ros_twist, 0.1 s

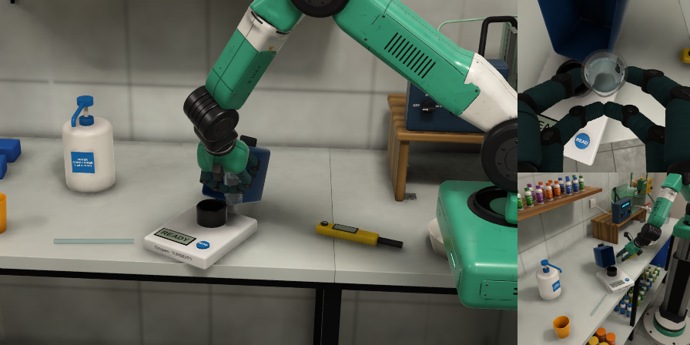R 527 -278 141, -8 -61 -79, -99 13 0, 34, tips 18 -24 146, 18 26 147, -18 6 141, -18 -6 141. Camera 400 1233 853, 4 -91 -42, -100 -6 2

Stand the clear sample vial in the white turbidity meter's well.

twist: {linear: {x: 0.120, y: -0.053, z: -0.036}, angular: {x: -0.01, y: 0.08, z: -0.19}}
gripper: {position: 0.019}
thumb: {thumb_x: 0.000, thumb_y: 0.000, thumb_z: 0.000}
index: {index_x: 0.000, index_y: 0.000, index_z: 0.000}
middle: {middle_x: 0.000, middle_y: 0.000, middle_z: 0.000}
ring: {ring_x: 0.000, ring_y: 0.000, ring_z: 0.000}
